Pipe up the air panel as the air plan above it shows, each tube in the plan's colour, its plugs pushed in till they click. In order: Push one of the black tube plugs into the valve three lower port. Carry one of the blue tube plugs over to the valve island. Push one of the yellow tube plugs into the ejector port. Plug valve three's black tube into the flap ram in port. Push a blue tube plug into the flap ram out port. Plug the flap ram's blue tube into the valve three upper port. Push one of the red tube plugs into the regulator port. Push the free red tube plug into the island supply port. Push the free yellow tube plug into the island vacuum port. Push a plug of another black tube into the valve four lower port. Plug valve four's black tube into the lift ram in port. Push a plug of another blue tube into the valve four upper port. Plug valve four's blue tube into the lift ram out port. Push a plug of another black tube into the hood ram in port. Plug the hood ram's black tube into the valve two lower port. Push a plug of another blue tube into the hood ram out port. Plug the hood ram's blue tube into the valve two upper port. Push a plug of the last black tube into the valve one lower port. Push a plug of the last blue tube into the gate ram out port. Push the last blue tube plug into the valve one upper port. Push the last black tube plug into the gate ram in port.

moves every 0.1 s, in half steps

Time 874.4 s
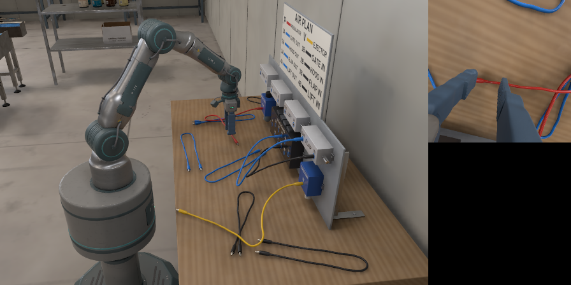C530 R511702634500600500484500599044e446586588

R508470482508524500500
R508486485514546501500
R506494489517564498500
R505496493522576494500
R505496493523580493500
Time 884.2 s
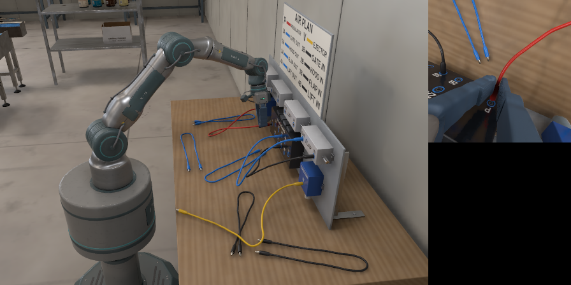C530 R546694622513597477488524596009e461598591

R497496497
hold
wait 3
R501496499
R504494499
R507494499
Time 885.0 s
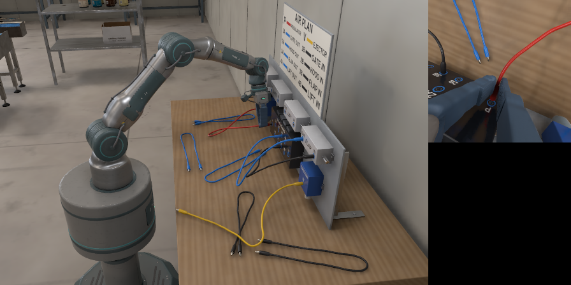C530 R546694622512597477488524596009e461599591

R507494499
R509494498
R510494499
hold
hold
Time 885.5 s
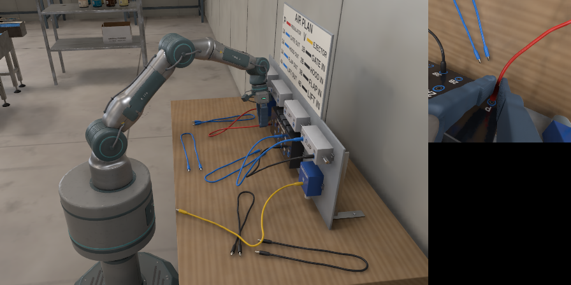C530 R547694622512597477488524596009e462600592

R507494499500498497500
hold
hold
R504494499
R507494499
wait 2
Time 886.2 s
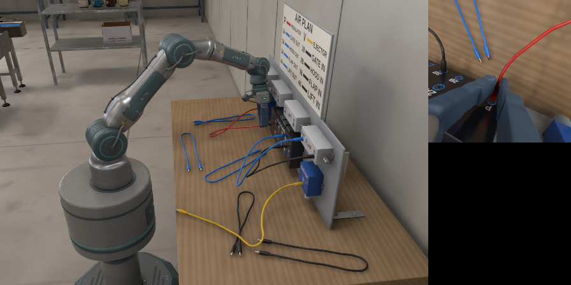C530 R547694622512597477487525596009e462600592

R501496499501500499510
R497496497500500500508
R494496497
R494496497499500499500
R492504494501498489500
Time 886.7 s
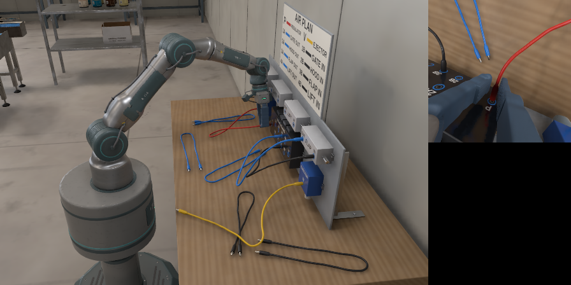C530 R547694622512596477487525596017e462599592

R490512492502496482500
R488514492504498486500
R492512494
R496506496
R499502496
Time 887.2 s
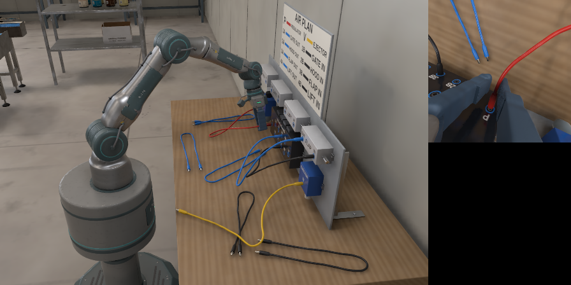C530 R546697621521595478488525596017e458595590

hold
R497498497500500500483
hold
hold
hold
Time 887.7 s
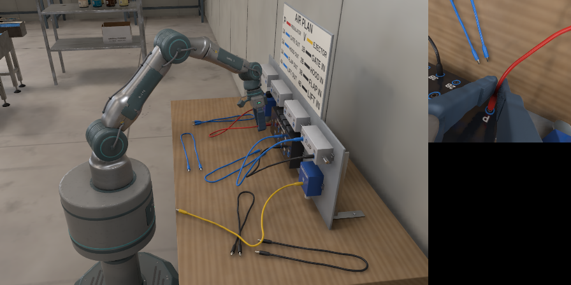C530 R546698621521595478488525596006e458595590

hold
hold
R500496497
R504496499
R507494499
R513494499
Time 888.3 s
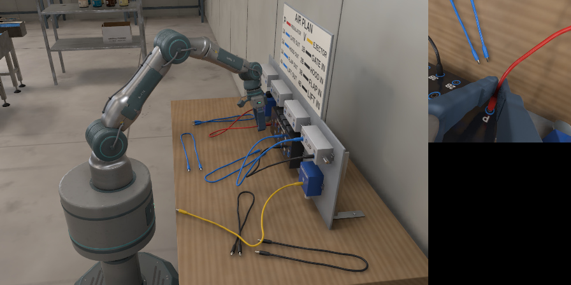C530 R545698621521595478488525596005e458596590

R518494500
R523494501
R528496501
R532496503
R537494502
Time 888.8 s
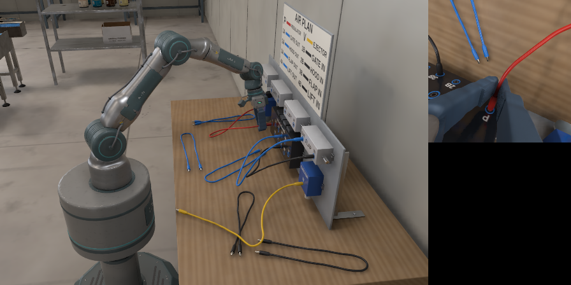C530 R546698621520595478489525596005e460598591

hold
hold
R516496499501498499514
R503496497500500500500
R499496496
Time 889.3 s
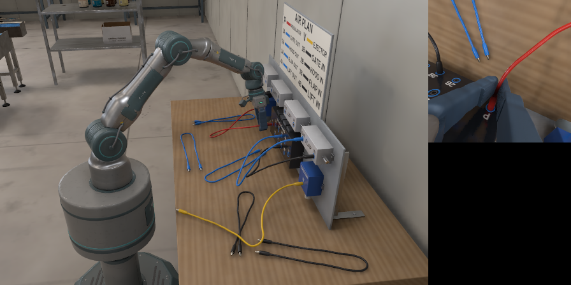C530 R547698621520595478488525596012e460597591

R493494495
R489476499
R480454505
R460432506
R437416505500500500524
